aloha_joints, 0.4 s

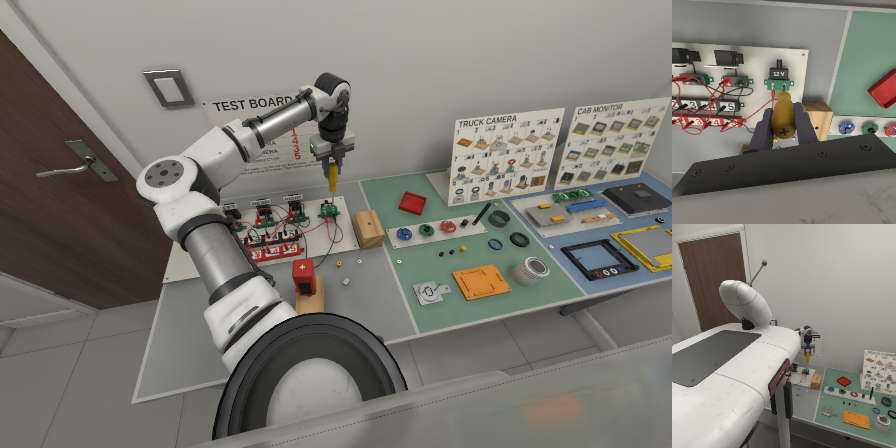R joints -35 96 84 93 -95 -95 106, 777 -111 207, 4 1 -100, 28 -96 0, 27. Torso joints 668. Base. Head -11 52. Camera 242 -15 653, 60 -12 -79, -20 -98 0
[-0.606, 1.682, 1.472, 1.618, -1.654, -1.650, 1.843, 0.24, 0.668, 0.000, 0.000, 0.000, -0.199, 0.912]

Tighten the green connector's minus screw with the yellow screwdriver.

[-0.610, 1.662, 1.460, 1.620, -1.642, -1.653, 2.229, 0.00, 0.667, 0.000, 0.000, 0.000, -0.198, 0.911]
